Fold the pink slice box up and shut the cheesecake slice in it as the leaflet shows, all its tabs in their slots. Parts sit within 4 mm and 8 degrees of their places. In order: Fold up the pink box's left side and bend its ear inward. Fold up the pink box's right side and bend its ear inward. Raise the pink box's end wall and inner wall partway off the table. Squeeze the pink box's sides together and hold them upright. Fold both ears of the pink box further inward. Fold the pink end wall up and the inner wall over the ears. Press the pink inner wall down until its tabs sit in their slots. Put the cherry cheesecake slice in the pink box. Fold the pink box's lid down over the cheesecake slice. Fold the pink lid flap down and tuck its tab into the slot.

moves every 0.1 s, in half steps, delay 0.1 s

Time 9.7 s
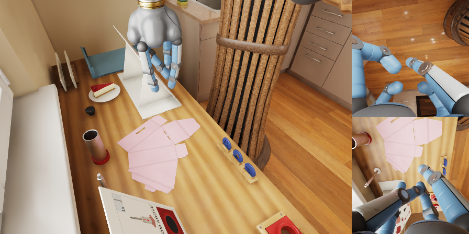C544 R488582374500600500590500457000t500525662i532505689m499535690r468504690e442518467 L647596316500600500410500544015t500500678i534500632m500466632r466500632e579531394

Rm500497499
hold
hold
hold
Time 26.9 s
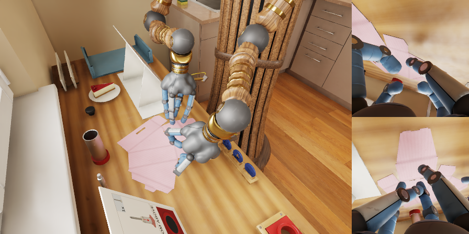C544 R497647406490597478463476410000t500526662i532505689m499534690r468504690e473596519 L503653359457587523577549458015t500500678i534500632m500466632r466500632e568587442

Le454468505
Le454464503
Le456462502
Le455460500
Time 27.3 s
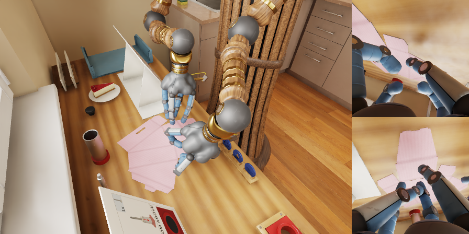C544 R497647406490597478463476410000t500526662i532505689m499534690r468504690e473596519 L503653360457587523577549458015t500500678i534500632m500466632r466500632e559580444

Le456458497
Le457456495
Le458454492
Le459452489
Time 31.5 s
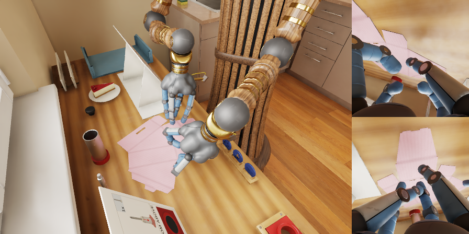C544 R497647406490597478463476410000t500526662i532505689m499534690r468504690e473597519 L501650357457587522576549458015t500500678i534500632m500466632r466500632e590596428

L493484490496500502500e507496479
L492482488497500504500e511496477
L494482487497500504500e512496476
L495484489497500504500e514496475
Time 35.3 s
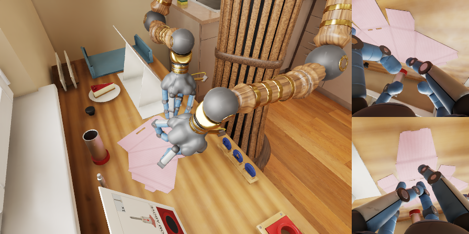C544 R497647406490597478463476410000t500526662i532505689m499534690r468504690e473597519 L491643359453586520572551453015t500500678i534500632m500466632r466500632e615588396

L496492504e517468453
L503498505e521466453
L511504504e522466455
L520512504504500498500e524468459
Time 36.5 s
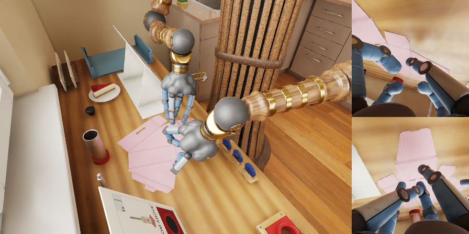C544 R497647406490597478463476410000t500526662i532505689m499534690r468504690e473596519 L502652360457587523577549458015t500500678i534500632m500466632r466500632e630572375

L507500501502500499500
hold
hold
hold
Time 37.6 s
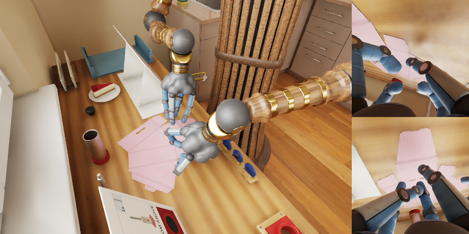C544 R497647406490597478463476410000t500526662i532505689m499534690r468504690e473596519 L503653359457587523577549459015t500500678i534500632m500466632r466500632e630571375

R503524501 L499518507
R501528502 L498512505498500501500
R501528502 L500508504
R501526502 L502508504
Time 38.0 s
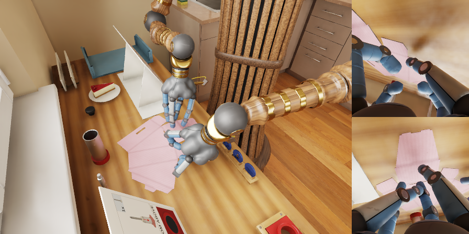C544 R497653406489597478462476411000t500526662i532505689m499534690r468504690e474597520 L502657360457587523577549458015t500500678i534500632m500466632r466500632e629573377

R503520501 L503506501
R501516502
R501514502 L502506504
Rr501499500 L499514507499500498500
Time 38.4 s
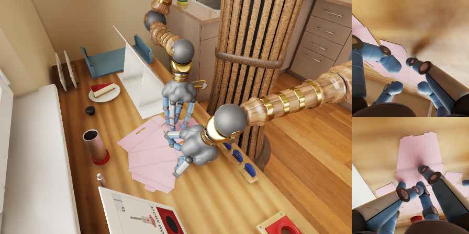C544 R497656406489597478462475411000t500526662i531507689m499534690r467505690e473596520 L502658361457587523577549458015t500500678i534500632m500466632r466500632e629573377

R500514500i501498501r501498500 L498510510
Ri502498501 L497502513
Ri502497501r501497500 L496500515
Ri503497501 L498500514t500502501
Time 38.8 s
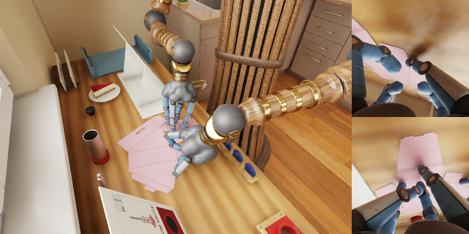C544 R497656406489597478462475411000t500526662i530507690m499534690r467505690e473596520 L502659362458588522577548458014t500499678i534500632m500466632r466500632e628574378

L499500516t500501501
Ri506497501r501497500
Ri505497501 L500502513
Rr500497500
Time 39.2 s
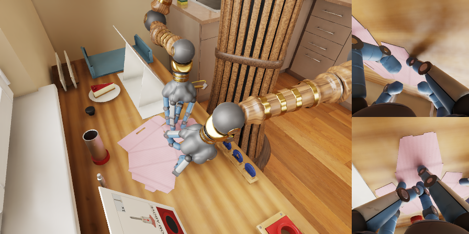C544 R497656406489597478462475411000t500526662i530506690m499534690r468504690e473596520 L502659362457588522577548458015t500500679i534500632m500466632r466500632e629574378

Rr501497499
Ri506497500r500497499 L500496513
R501512502i507497500 L498490514
Ri507498500 L499484512
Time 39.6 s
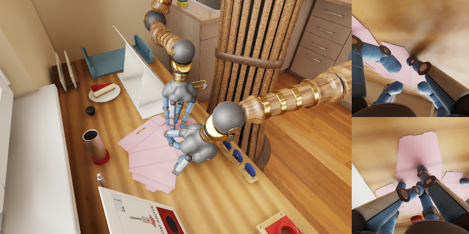C544 R497656406489597478462475411000t500526662i529505689m499534690r467504689e473596520 L502658363458588522577548458018t500504681i534500632m500466632r466500632e629574378

Ri508498500 L499480512t500496498e501492493
Rr500496500 L498478514503500501500e503492492
Ri509499500 L497476517504500503500t500494497
Ri508499499 L496474520502496504500
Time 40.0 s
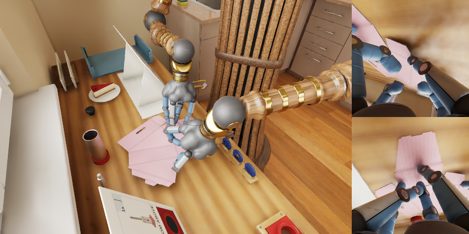C544 R497656406489597478462475411000t500526662i532505688m499534690r467503689e473597521 L502654364457588522577548458019t500504681i534500632m500466632r466500632e631573376

Ri511499501 L496474522502494504500t500493496
Ri506499501r500498501 L496476527503500501500
L493478530503506501500t500494496
Ri504499502r501498500 L490480534503508501500
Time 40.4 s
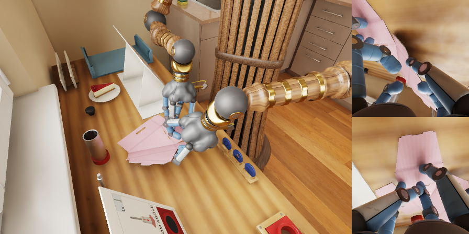C544 R497656406488597478462475411000t500526662i534505688m499534690r469503689e473597520 L501648367456587522577549459012t500498677i534500632m500466632r466500632e633573376

Ri503499502 L490484534505506502500
L490486534506506504500t500499500
Ri503499502 L493488535505506506500t500503502
R502512499r501499500 L495492534506508508500t500504502
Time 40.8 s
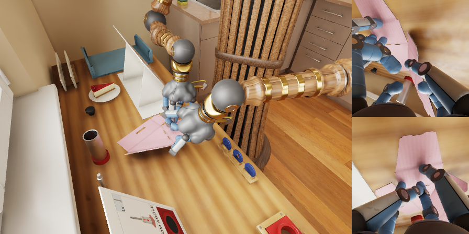C544 R497656406489597478462475411000t500526662i533505689m499534690r468503689e473597520 L499645374455585526574552457011t500496676i534500632m500466632r466500632e633574377

Ri503499501r502499500 L495498534507510510500t500504502
Ri505499502r501499500 L492504533513510507500e492506506
L492510533518510504500t500501501
Ri504499501 L493514530522510504500r499499501
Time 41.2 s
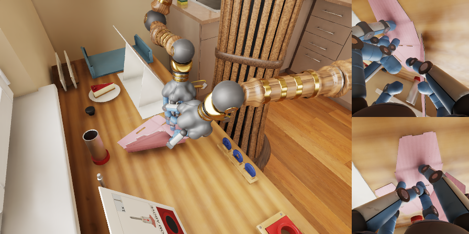C544 R497656406489597478462475411000t500526662i532505689m499534690r468503690e473597520 L498646383453579539567561458015t500500679i534500632m500466632r466500632e632576379

Ri504499501r502499500 L495514530524510504500
L495514525521510503500
Rr501500500 L497512517520510504500
Rr499500500 L504502491512498505500
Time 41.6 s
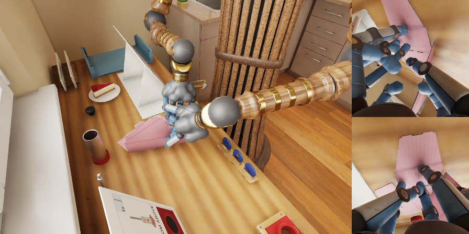C544 R497656406489597478462475411000t500526662i532505689m499534690r468503690e473597520 L497648388454571553563568463015t500500679i534500632m500466632r465500632e627578382

Rr501500499 L511494463504486507500
Ri504499501r499500500 L516500447501480506500
Rr501500500 L518514446499480503500e523506506
L521530453494484492500r501500500e511494495
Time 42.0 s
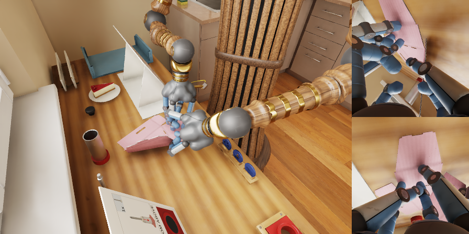C544 R497656406489597478462475411000t500526662i531505689m499534690r468503690e473597520 L499649378445568548564571472015t500500679i534500632m500466632r465500632e632581384

Rr501501500 L527540464493486481500e502488486
Rr500501500 L525538487497486477500
Rr499501500 L521526507502486481500
L511508517504488489500
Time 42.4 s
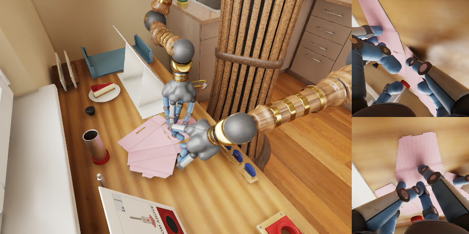C544 R497656406489597478462476411000t500526662i532505689m499534690r468503690e473597520 L504657374450576541576561479014t500500678i534500632m500466632r466500632e633579383

Ri505499501 L501494520505490497500
Rr500501500 L496488522509492500500
L496490524510492502500
Ri505498501 L497492526512494501500
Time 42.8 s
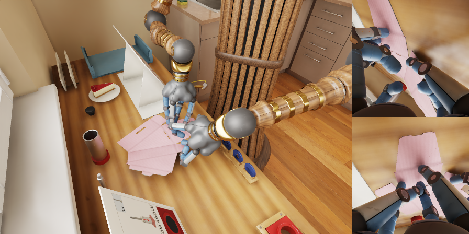C544 R497656406489597478462476411000t500526662i532505689m499534690r468503690e473597520 L504655378448575542578561488015t500500679i534500632m500466632r466500632e636582386

L495494525513496500500
Rr500501499 L488494521514496502500
L485492519515496504500
Ri505498501 L482492513515496504500
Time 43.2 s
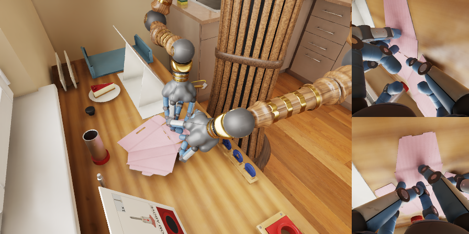C544 R497656406490597478462476411000t500526662i531505689m499534690r467503689e473597520 L501654383446569548578563497015t500500679i534500632m500466632r466500632e634584388

Rr503501499 L477492507517496503500
L475492504518498504500
L473496500518498504500
Rr503500500 L473500496515500504500
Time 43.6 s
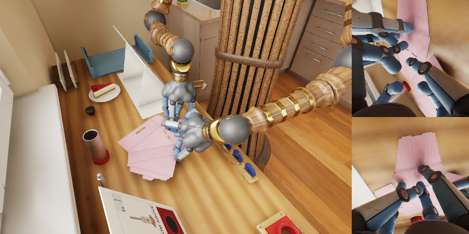C544 R497656406490597478462475411000t500526662i531505689m499534690r468504689e473597521 L496652384443561555576564507015t500500679i534500632m500466632r466500632e627584388

L472500494513504503500
Rr503500500 L480500492
Rr500500501
L516498505496500500500e519500497
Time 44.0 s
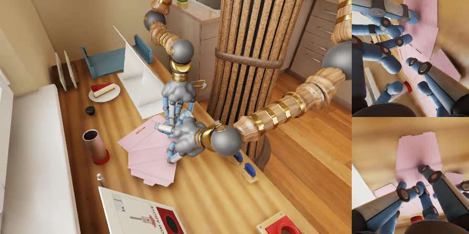C544 R497656406490597478462475411000t500526662i532505689m499534690r470504689e473597521 L491652383444557560576565509015t500500679i534500632m500466632r466500632e620582387

Ri504499502r498500500 L539498512493500499500
L555500506495498498500
R501510502i506499502r498499500 L556502501497500499500
R500500500i507499502r498499500 L538496495
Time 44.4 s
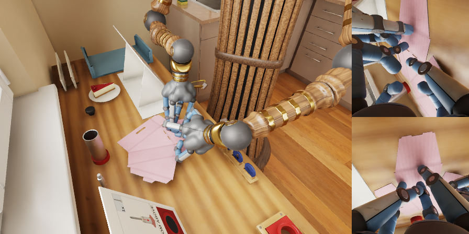C544 R497656406490597478462475411000t500526662i531506690m499534690r469504689e473596521 L502652384444560557576565507015t500500679i534500632m500466632r466500632e631585389

R500488500 L517490494
R504470503i508499501 L508486494499500498500
R504460507501500502500i498500499 L507484496
R503472505i495501499r501500500 L506488499
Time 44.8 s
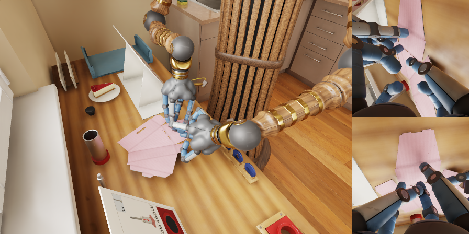C544 R497651406490597478462476411000t500526662i537504691m499534690r467503689e473596520 L504650382444561557576564507015t500500679i534500632m500466632r466500632e634585389

R504490503r501500500
hold
L501500502
hold
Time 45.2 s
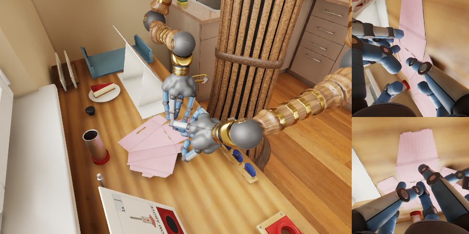C544 R497650406489597478463476410000t500526662i532505690m499534690r468503689e473596519 L504650382444561557576564507015t500500679i534500632m500466632r466500632e634584389

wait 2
R499500503
hold
R501500502
hold
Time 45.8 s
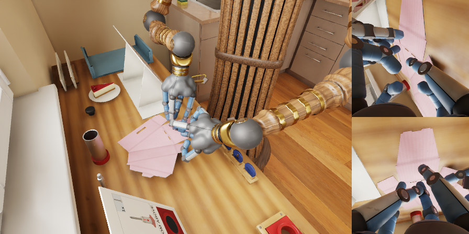C544 R497650406489597478462476410000t500526662i532505690m499534690r468503689e473596520 L504650382444561557576564507015t500500679i534500632m500466632r466500632e634584389

hold
L502500490491502500500
L501500475482504500500e499482480
L499498462476504501500e500476473
R503502501 L500496455469506500500
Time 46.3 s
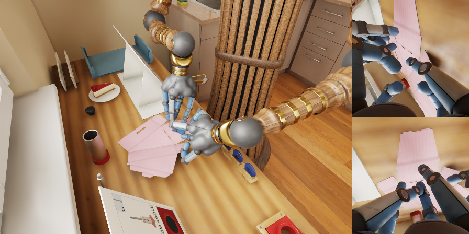C544 R497650406489597478462476410000t500526662i532505690m499534690r468503689e473596520 L504650376445568549576564496015t500500679i534500632m500466632r466500632e635582386

R503512501 L500494451466506499500
R503522501 L499494449466506499500
R501526502 L498502456466506499500
R501522502 L497508463467508497500
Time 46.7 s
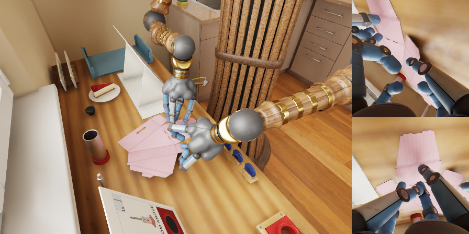C544 R497654406489597479462476410000t500526662i532505690m499534690r468503689e473596520 L503650365448578535576561478015t500500679i534500632m500466632r466500632e635577381

R501516502 L496518475471506497500
R501514502 L496524488476504496500
R501512502i502500500 L497526504486504498500e492498497
R499510503 L498522510
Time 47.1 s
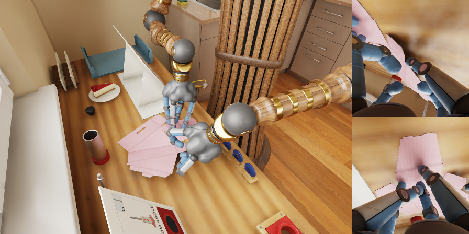C544 R498656406490597478463476411000t500526662i531507689m499534690r468504689e473596520 L502656362451584523576554464015t500500679i534500632m500466632r466500632e634575379

Ri502499500r500499500 L498518514499498498500
Ri501498500 L496512518500498496500
L496504518
Ri501498500 L496496518501498502500
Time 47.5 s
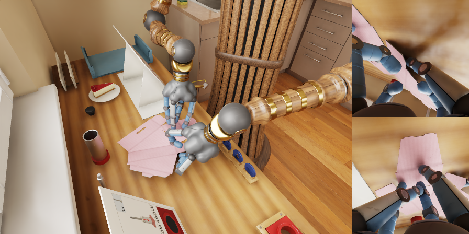C544 R498656406490597478463476411000t500526662i532507689m499534690r469504689e473596521 L502658365453585523577553465015t500500679i534500632m500466632r466500632e632576380

Ri500497500 L495486516502500504500
Rr499498501 L493478513499502503500
Ri498497500 L490474512499502503500
Ri498497500 L488474517500502504500
